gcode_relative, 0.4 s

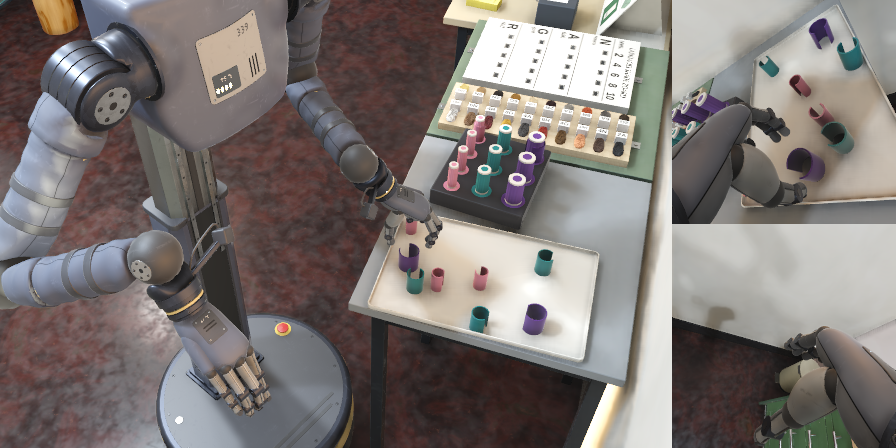R 405 -305 283, 0 0 -100, 100 0 0, 96, tips 15 -12 123, 21 106 124, 4 106 125, -13 107 122, -28 104 102. L 327 224 84, 0 0 -100, -76 -65 0, 61, tips 15 -9 125, 24 -85 125, 7 -85 126, -10 -40 66, -21 -39 59. Base. Camera 946 -647 1234, -48 50 -72, 74 67 -3

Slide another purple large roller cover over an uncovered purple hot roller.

T2 G91 G1 X-1.1 Y0.2 Z-31.9 A0.0 B0.0 C0.0 S46.0
T2 M100 (thumb) 0.1 -4.3 0.0
T2 M100 (index) 0.0 5.6 0.0
T2 M100 (middle) 0.0 6.6 0.0
